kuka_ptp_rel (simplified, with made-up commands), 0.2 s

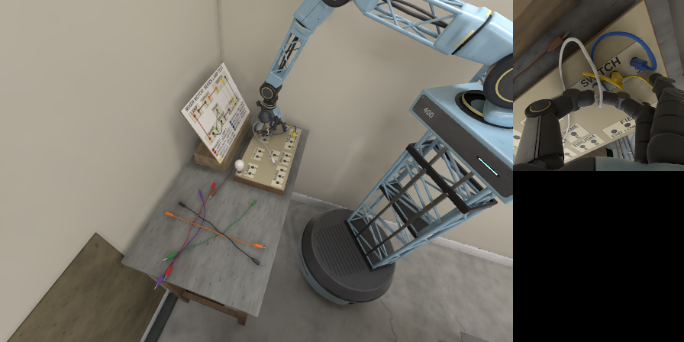R joints 52 76 1 85 -12 21 119, 466 -545 867, -6 -2 -100, -94 -33 6, 6, tips 0 -17 157, 30 95 176, 0 12 161, -30 94 176. Torso joints 843. Base. Camera 820 333 1732, -20 -58 -79, -96 26 6

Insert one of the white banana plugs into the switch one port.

PTP_REL {A1 0.01, A2 -0.10, A3 0.01, A4 0.07, A5 0.01, A6 0.02, A7 -0.02}
GRIP(0.0)
SET_index({index_x 0.0, index_y 1.5, index_z -0.5})
